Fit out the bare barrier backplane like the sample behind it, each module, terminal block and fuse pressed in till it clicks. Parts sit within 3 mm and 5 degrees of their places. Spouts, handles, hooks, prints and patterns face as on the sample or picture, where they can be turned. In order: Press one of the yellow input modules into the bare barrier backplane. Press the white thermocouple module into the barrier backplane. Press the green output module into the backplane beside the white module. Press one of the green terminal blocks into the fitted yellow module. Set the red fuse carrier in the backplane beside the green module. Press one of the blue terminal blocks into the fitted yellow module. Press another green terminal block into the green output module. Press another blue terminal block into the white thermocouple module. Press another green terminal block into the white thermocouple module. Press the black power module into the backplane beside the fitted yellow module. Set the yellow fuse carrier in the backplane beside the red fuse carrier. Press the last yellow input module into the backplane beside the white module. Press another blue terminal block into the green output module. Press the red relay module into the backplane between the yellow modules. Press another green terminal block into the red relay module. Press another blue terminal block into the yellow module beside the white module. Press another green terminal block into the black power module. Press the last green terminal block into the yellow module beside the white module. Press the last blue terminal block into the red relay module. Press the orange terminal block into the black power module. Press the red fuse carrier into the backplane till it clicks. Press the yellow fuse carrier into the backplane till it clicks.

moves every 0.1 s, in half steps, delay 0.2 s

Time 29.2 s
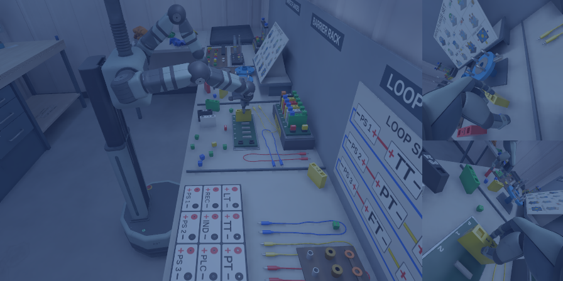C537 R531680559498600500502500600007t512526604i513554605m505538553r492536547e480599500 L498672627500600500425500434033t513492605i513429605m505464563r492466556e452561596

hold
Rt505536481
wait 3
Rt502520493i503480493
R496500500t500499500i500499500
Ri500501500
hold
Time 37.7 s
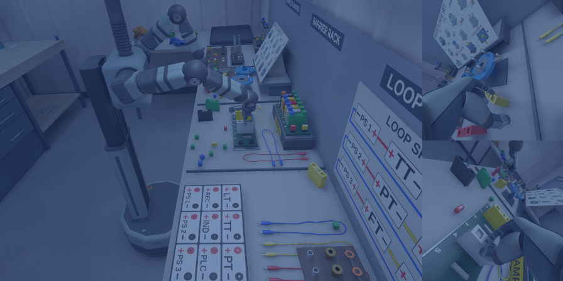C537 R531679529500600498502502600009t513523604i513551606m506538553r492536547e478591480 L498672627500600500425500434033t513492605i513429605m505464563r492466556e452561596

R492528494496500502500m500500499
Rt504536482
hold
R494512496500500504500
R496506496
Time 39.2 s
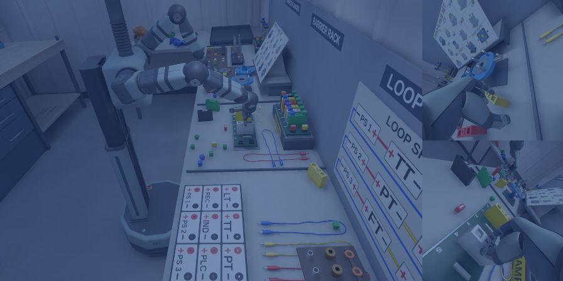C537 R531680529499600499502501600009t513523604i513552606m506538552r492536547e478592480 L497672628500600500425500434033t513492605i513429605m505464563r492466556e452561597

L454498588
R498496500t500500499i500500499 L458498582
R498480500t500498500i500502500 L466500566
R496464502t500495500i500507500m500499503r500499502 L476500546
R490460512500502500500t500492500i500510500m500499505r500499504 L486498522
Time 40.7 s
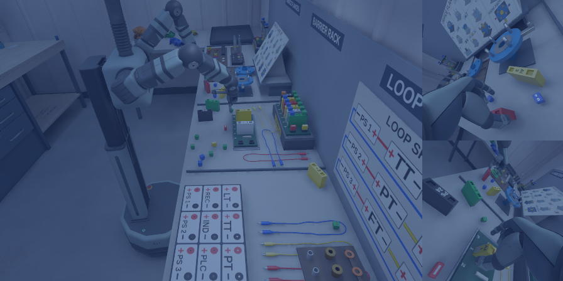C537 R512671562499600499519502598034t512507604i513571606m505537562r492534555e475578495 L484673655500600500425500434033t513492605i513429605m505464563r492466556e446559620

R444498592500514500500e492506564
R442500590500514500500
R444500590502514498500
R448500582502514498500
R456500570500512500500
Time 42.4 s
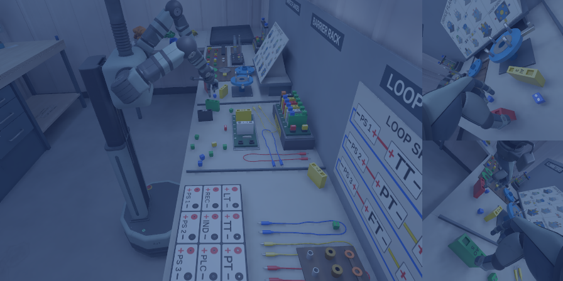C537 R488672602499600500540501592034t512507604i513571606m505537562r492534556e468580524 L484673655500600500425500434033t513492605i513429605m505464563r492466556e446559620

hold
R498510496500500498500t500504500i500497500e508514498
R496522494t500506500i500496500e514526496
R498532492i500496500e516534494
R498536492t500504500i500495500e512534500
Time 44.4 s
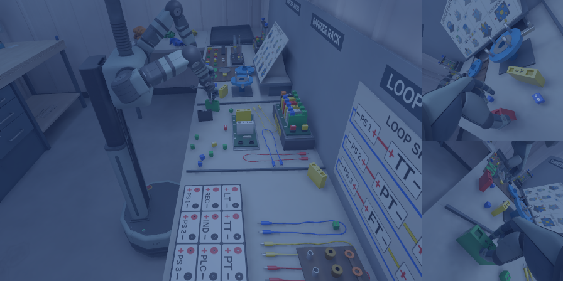C537 R488684601500600500540500592010t513522604i513552605m505537560r492534553e471590524 L484673655500600500425500434033t513492605i513429605m505464563r492466556e446559620

R498454496502498498500r500500498
R502430488m500500497r500500498
R508414476500496500500
R518412456500494502500m500500498r500500498
R526422438500492502500m500500498
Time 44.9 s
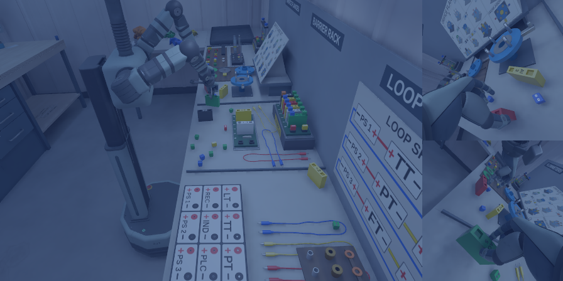C537 R489673599501600500539499592010t513522604i513552605m505537556r492534551e470584521 L484673655500600500425500434033t513492605i513429605m505464563r492466556e446559620

R536442424500490500500
R542460414500490500500m500500498r500501498
R544476408500488500500
R546488404500488500500
R546496404498486500500
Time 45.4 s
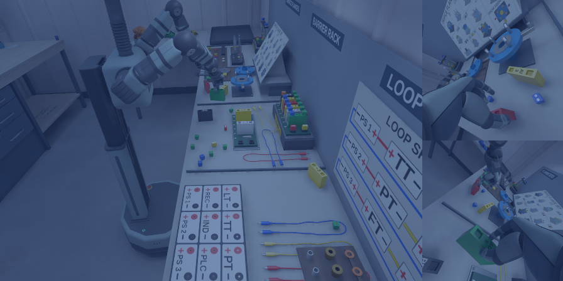C537 R499657578501600500530500595010t512522604i513552605m505537553r492535548e470570499 L484673655500600500425500434033t513492605i513429605m505464563r492466556e446559620

R546496406498486500500m500501499r500501499
R546498406500488500500
R546498404500488500500
R546498404500488500500
R546498404500488500500
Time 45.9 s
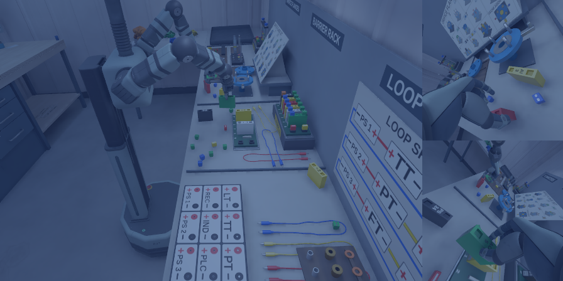C537 R512657553500600500518500598010t512522604i513552605m505538552r492536547e470571482 L484673655500600500425500434033t513492605i513429605m505464563r492466556e446559620

R546498404500488500500
R546500406500488500500
R544506410498488500500
R540518416498488500500
R530536436500492500500
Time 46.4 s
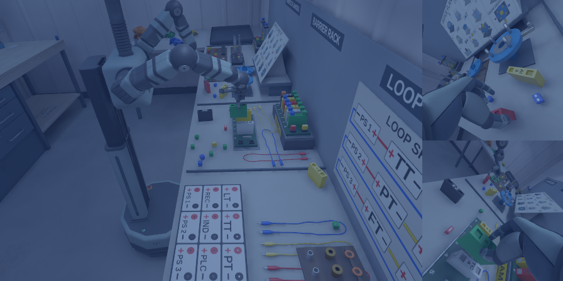C537 R524657530500600500508500600010t512522604i513552605m505538552r492536547e470574472 L484673655500600500425500434033t513492605i513429605m505464563r492466556e446559620

R518550458500494500500
R508554478
R500550494
R498542500
R496534502
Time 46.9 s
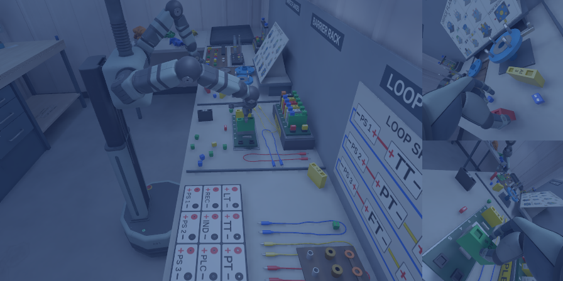C537 R530670517500600500502500600010t512522604i513552605m505538552r492536547e474585470 L484673655500600500425500434033t513492605i513429605m505464563r492466556e446559620

R496520500
R498506500
hold
hold
hold
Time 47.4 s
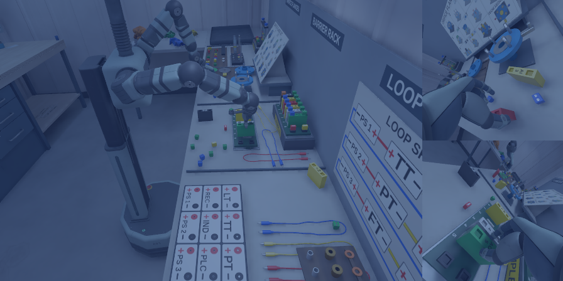C537 R530675518500600500502500600010t512522604i513552605m505538552r492536547e475589471 L484673655500600500425500434033t513492605i513429605m505464563r492466556e446559620

hold
hold
R496496502
hold
hold
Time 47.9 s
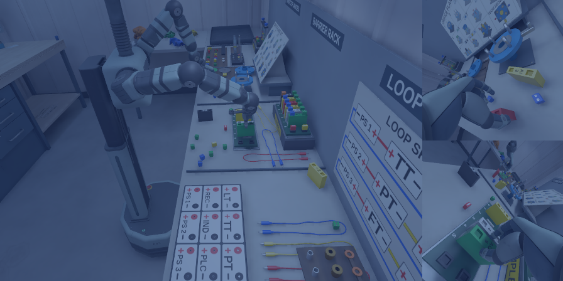C537 R530675518500600500502500600010t512522604i513552605m505538552r492536547e475588471 L484673655500600500425500434033t513492605i513429605m505464563r492466556e446559620

hold
R500502500498502500500
R502506502496504502500
R500508502496504502500
R498506500
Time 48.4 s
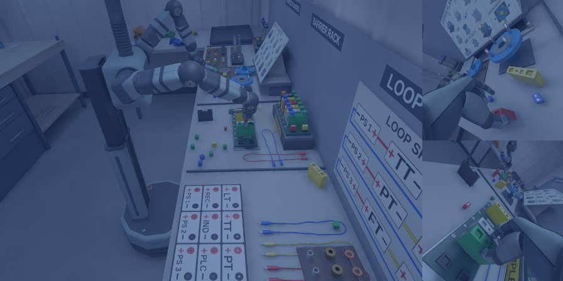C537 R531676518500600498503502600010t512522604i513552605m505538552r492536547e476589472 L484673655500600500425500434033t513492605i513429605m505464563r492466556e446559620

R496506498
R496508498
hold
R498500500
R498500500
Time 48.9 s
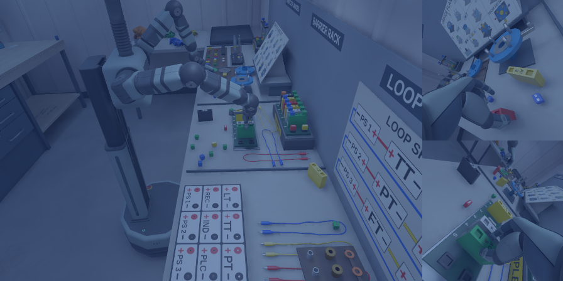C537 R530678518499600498504502600010t512522604i513552605m505538552r492536547e476590472 L484673655500600500425500434033t513492605i513429605m505464563r492466556e446559620

hold
Rt503520494i503483494m500500501
R498506500t504531487i505472486r500500501
R498514500498500502500t505537481i507466480
R494518498i507465479
R492522496t505536481i507464478
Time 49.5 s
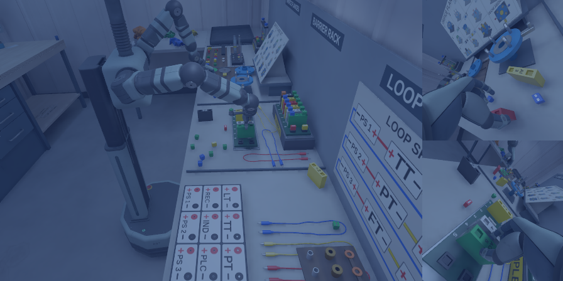C537 R531678518499600498504502600009t513523604i514552606m505538553r492536547e477591473 L484672655500600500425500434033t513492605i513429605m505464563r492466556e446559620

R492524496r500500499
R492526494498500502500
R494526494
R494520494498500502500
R494512494
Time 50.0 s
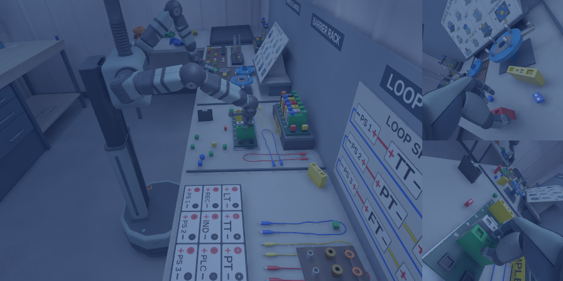C537 R530680519500600497504503600008t512524604i513552605m505538553r492536547e477592474 L484673655500600500425500434033t513492605i513429605m505464563r492466556e446560620

R496506496500500502500
R498500496
R498496496
R498496496502502500500
hold
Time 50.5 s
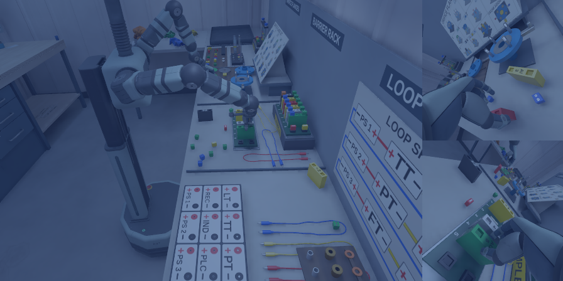C537 R531680518499600497504503600008t512524604i513552606m505538553r492536547e477592473 L484673655500600500425500434033t513492605i513429605m505464563r492466556e446559620

R496498498500500500500
hold
Rt503528488i505471485 L500498496
Rt501510498i502489497 L506500480
R498500498t500499500i500501500 L516502460
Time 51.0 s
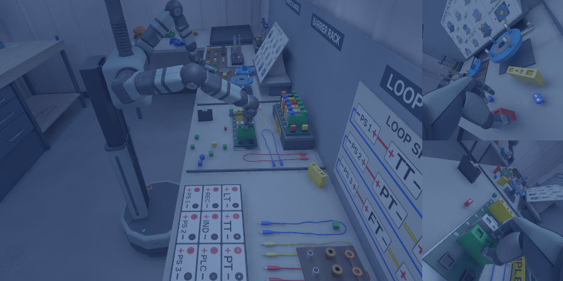C537 R531680518498600497504503600009t512524604i513552606m505538553r492536547e477591473 L484672655500600500425500434033t513492605i513429605m505464563r492466556e446559620

L528502438
Ri499501500 L536502420
Rt500500499 L540502410
R498496498t500498500i500502500 L542502406
R496480500t500494500i500506499m500499502r500499502 L542504406
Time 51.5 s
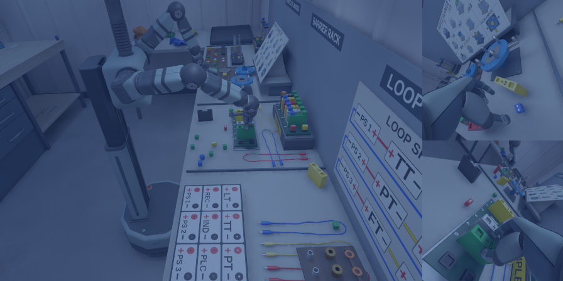C537 R531680518498600497504503600012t512522604i513555606m505538553r492536547e477592473 L493673638500600500425500434033t513492605i513429605m505464563r492466556e451560606

R494462500t500492501i500510499m500500503r500498505e492482490 L542504406
R482456500t500490501i500512499m500499506r500498505 L542504406e512518444
R464464500502496498500t500490501i500511500m500499506r500499505 L542504408e512520474
R438478500502494498500t501491500i500508500m500499505r500500504 L542506408e516524488
R420490500502492500500m500500503r500500503 L542508410e520530492
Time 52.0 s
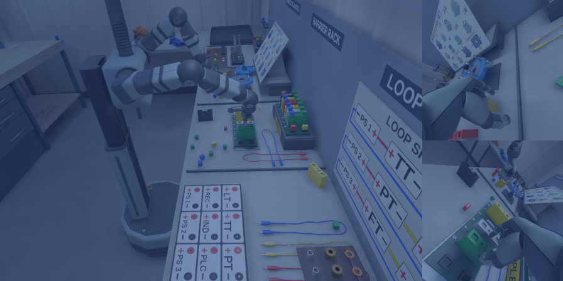C537 R528673518499600498504503600026t512513605i513566605m505537558r492534551e475587471 L504674615500600500425500434033t513492605i513429605m505464563r492466556e454563591

R414496500502492500500t500497500r500500502 L538514416e526540496
R422502498502494498500t500499500m500500501 L532518428e524544488
R442506500502496498500 L522524452498500498500e522542490
R464506500502496500500 L512526474e520538500
R484504502 L504516492e514524506
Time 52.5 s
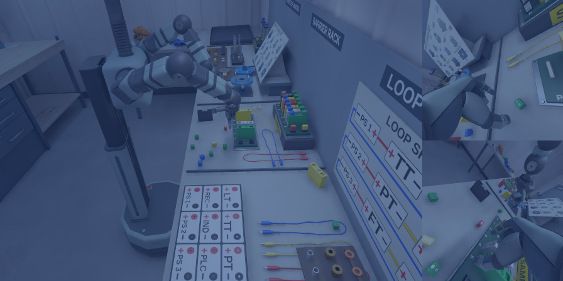C537 R508672517501600500497500600036t513506605i513572605m505536562r492534555e467577462 L515678592500600500425500434033t513492605i513429605m505464563r492466556e459573587

L500506500500500500500e506512504
hold
hold
hold
hold
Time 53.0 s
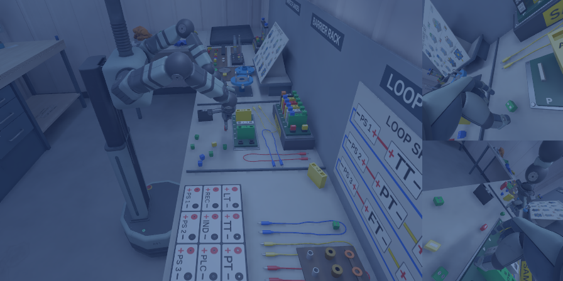C537 R506673518500600500496500600036t513506605i513572605m505536562r492534555e467577461 L516681591500600500425500434033t513492605i513429605m505464563r492466556e461576588

L498498504
hold
L496500504
R496498502
hold
L498498502
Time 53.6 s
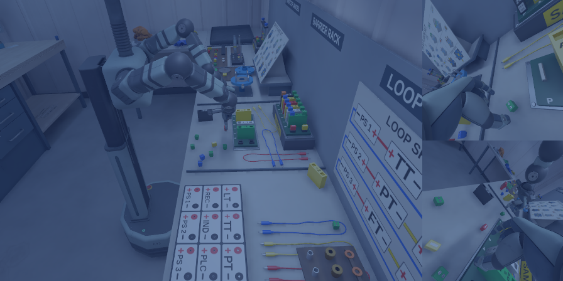C537 R506673517500600500496500600036t513506605i513572605m505536562r492534555e467577461 L515681591500600500425500434033t513492605i513429605m505464563r492466556e461576588

L500504502t500497500i500504500
L502516504t500495500i500505500
L502530504i500505500
L504538502t500496500i500505500
L504538502498500500500t500496500i500505500
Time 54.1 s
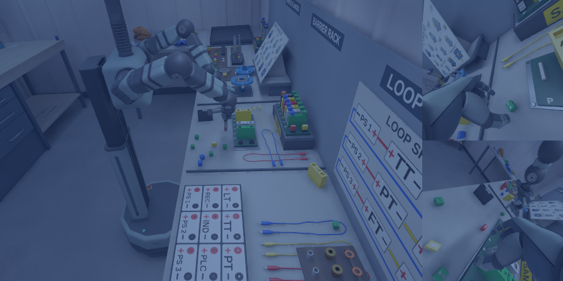C537 R506672517500600500496500600036t513506605i513572605m505536562r492534555e467577461 L516683592500600500425500434028t513489605i513433605m505464563r492466556e462579588

L500532502t500496500i500505500
L496524502t500496500i500505500
L496520500t500496500i500505500
L498512502t500496500i500505500
Lt500495500i500505500
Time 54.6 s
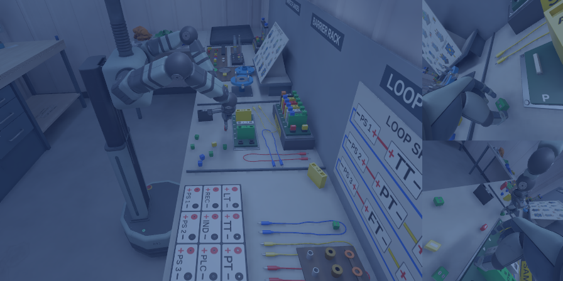C537 R506673518500600500496500600036t513506605i513572605m505536562r492534555e467577461 L517691592500600500425500434020t513484605i513439605m505464563r492466556e465585588

L498500502t500495500i500505500
Lt500495500i500505500
Lt499495500i500505500
Lt499500500i500502500
Lt500495498i501506498m500500499r500500499
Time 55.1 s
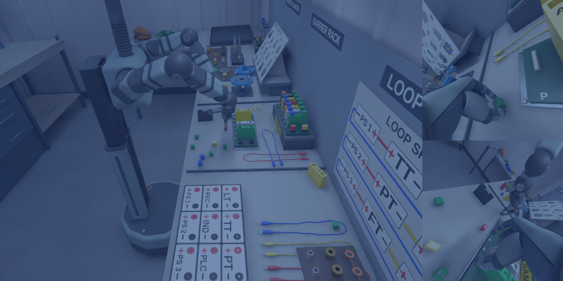C537 R506672517500600500496500600036t513506605i513572605m505536562r492534555e467577461 L517693592500600500425500434010t513477605i513447606m505464563r492466556e465587587

Lt501489497i502511496m500500497r500500497
Lt502484495i502514495
Lt502485496m500500497
L498488502m500500497r500500498
L498468502r500500498
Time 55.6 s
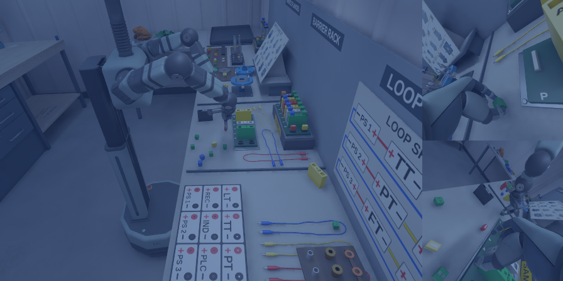C537 R506673517500600500496500600036t513506605i513572605m505536562r492534555e467577461 L517693592500600500425500434007t513476604i513449605m506464560r492466553e465587587

L500444500500502500500m500500497r500500498
L502424494500506500500
L508418486500510500500m500500497r500500498
L516418476500518500500
L524430466500526500500
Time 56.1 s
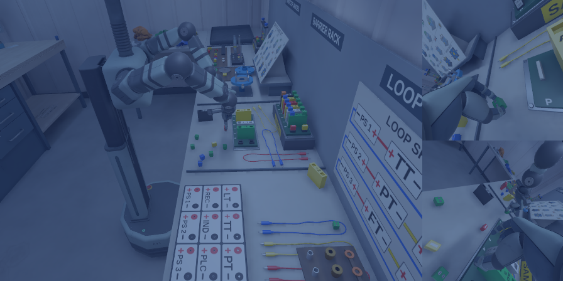C537 R506673518500600500496500600036t513506605i513572605m505536562r492534555e467577461 L518680591500600500423500436007t513476604i513449605m506463556r492466551e460575588

L530450456500532500500m500499498r500499498
L534470450500534500500
L534486448500534500500
L534494450500536500500
L534498450500536500500r500499499
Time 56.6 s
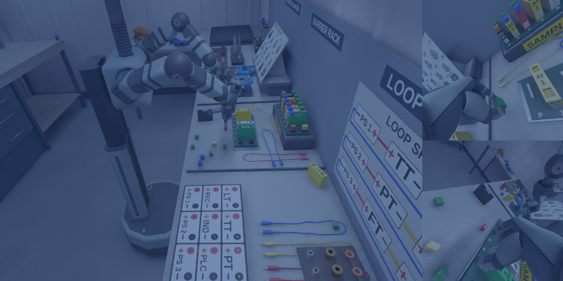C537 R506672517500600500496500600036t513506605i513572605m505536562r492534555e467577461 L525667580500600500409500458008t513476604i513449605m506463553r492465548e457569586

L532500452498534500500
L530502452498534498500
L530504456498532498500
L524508464500526500500
L516514474500518500500
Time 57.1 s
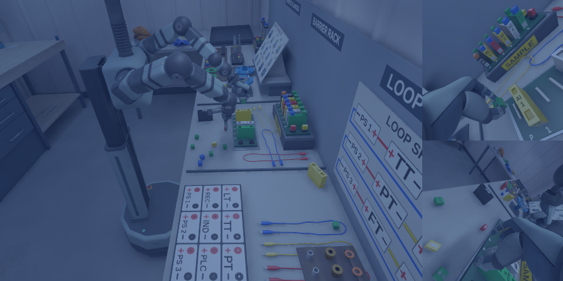C537 R506673518500600500496500600036t513506605i513572605m505536562r492534555e467577461 L535667566500600500401500490008t513476604i513449605m506462553r492464547e460574584

L508518484498512498500
L502514494e512522508
hold
L498500502500500500500
hold
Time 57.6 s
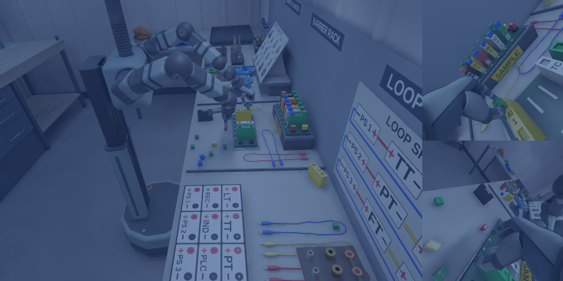C537 R506672517500600500496500600036t513506605i513572605m505536562r492534555e467577461 L539671561500600500400500502008t513476604i513449605m506462553r492464547e462579584

hold
L500500502498498498500
L502502504
L502502506
L500504504
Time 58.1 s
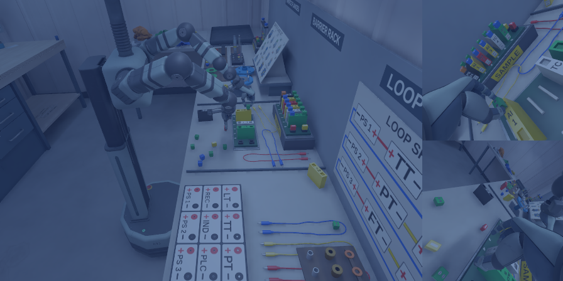C537 R506673517500600500496500600036t513506605i513572605m505536562r492534555e467577461 L539671561501600499400501501008t513476604i513449605m506462553r492464547e462580584

L496508502
L496510500
L496508502
hold
hold
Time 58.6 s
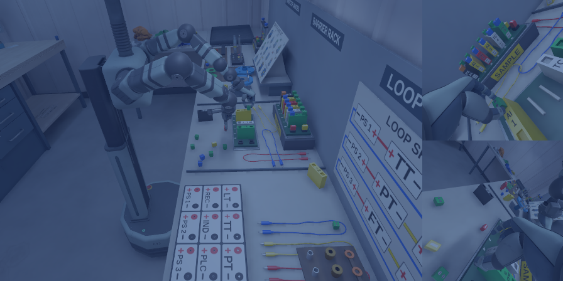C537 R506673517500600500496500600036t513506605i513572605m505536562r492534555e467577461 L540673561501600499400501501008t513476604i513449605m506462553r492464547e463582584

hold
L496506502498498500500t503476491i504522490m500500501
L494514502498498502500t505465483i507532481
L494518502t505464481i508534479
L492524502500500504500i507534479m500500499
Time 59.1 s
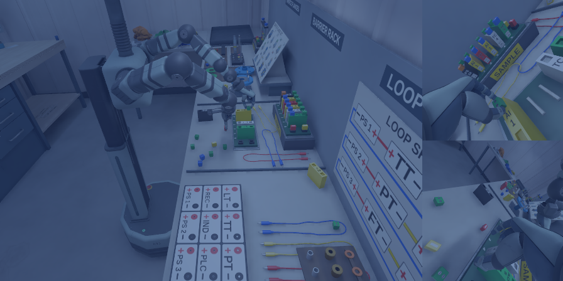C537 R506672517500600500496500600036t513506605i513572605m505536562r492534555e467577461 L540674561501600499400501501007t513476604i513449605m506462553r492464547e463582584

L490532502
L488538502500502506500
L488538502
L488534502
L490524502
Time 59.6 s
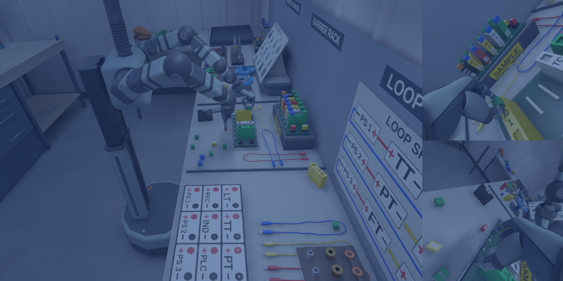C537 R505672517500600500496500600036t513506605i513572605m505536562r492534555e467577461 L540675561501600498400501500006t513474604i513449605m506462553r492464547e464584585

L494512500502500504500
L496504500500500500500
L496498500
L498498500
hold
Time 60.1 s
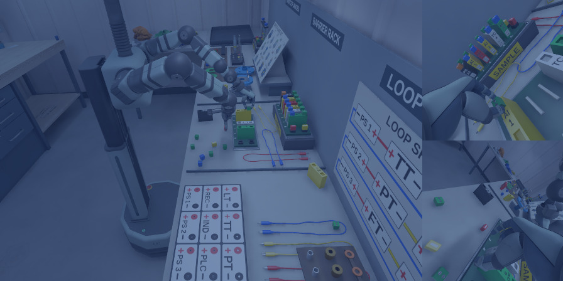C537 R506673518500600500496500600036t513506605i513572605m505536562r492534555e467577461 L540675561500600498400500501006t513475604i513449605m506463553r492464547e463583585

hold
R498500522 Lt502480493i504519492
R498502538 L498500500t500501500i500501500
R498502532 Li498500500
L496502500i494499500
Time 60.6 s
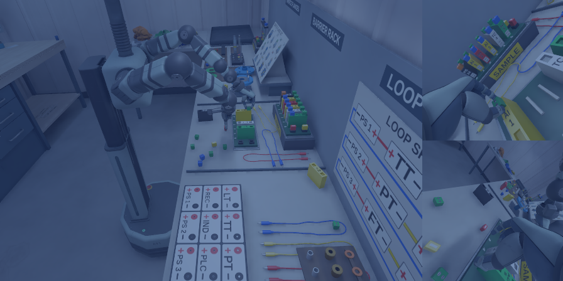C537 R506673520500600500496500600036t513506605i513572605m505536562r492534555e468577463 L540675561500600498400500501007t516475604i519449605m506463553r492464547e463583585

Lt498500499i498499499
R496498500 L496498502i499499499
L498482504t500504500i499496500
R496498508 L496466508t500507501i499491500m500501504r500501504
R496502540 L490464524500496500500t499509501i499488500m500500505r500502505
